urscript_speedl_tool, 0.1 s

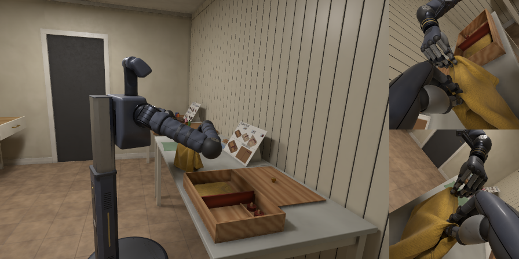R 2 398 1425, -6 93 37, -53 -34 78, 0, tips 15 39 125, 21 53 126, 3 49 126, -13 47 122, -27 49 109. L -74 399 1538, 32 93 -20, -52 35 78, 0, tips 16 -40 125, 22 -54 127, 3 -49 127, -13 -47 122, -28 -49 109. Base. Camera 605, 1 21 98, 100 -4 0

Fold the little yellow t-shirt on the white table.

speedl(in_tool([-0.066, -0.020, 0.075, -0.01, -0.12, -0.01]), a=5) # right
rq_move(255) # right
set_thumb([0.000, 0.000, 0.000]) # right
set_index([0.000, 0.000, 0.000]) # right
set_middle([0.000, 0.000, 0.000]) # right
set_ring([0.000, 0.000, 0.000]) # right
set_little([0.000, 0.000, 0.000]) # right
speedl(in_tool([-0.065, 0.018, 0.071, 0.01, -0.07, -0.01]), a=5) # left
rq_move(255) # left
set_thumb([0.000, 0.000, 0.000]) # left
set_index([0.000, 0.000, 0.000]) # left
set_middle([0.000, 0.000, 0.000]) # left
set_ring([0.000, 0.000, 0.000]) # left
set_little([0.000, 0.000, 0.000]) # left
set_base([0.000, 0.000, 0.00])
